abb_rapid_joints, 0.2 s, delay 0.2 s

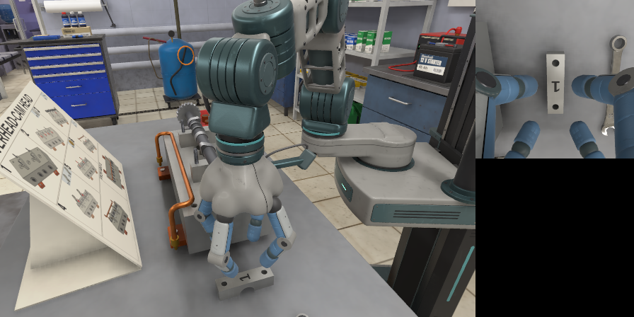R joints -3 -62 29 81 0 71 -2, 412 408 85, 0 0 -100, 38 92 0, 56, tips 0 -37 158, 37 0 158, 0 38 158, -37 0 158. Torso joints 546. Base. Camera 386 738 413, 8 -88 -47, -100 -8 -3
MoveAbsJ [-3.3,-61.6,29.0,80.7,-0.1,70.5,-2.4], vmax, fine, tool0;
g_MoveTo 55.8;
Set_thumb [0.0,-37.3,157.7];
Set_index [37.3,0.0,157.7];
Set_middle [0.0,37.5,157.7];
Set_ring [-37.2,0.0,157.7];
Set_torso [545.5];
Set_base [0.0,0.0,0.0];

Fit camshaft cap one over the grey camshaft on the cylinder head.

MoveAbsJ [-2.3,-63.0,32.5,84.4,-0.1,63.1,-1.6], vmax, fine, tool0;
g_MoveTo 55.9;
Set_thumb [0.0,-37.2,158.0];
Set_index [37.4,0.0,157.7];
Set_middle [0.0,37.8,157.6];
Set_ring [-37.1,0.0,157.7];
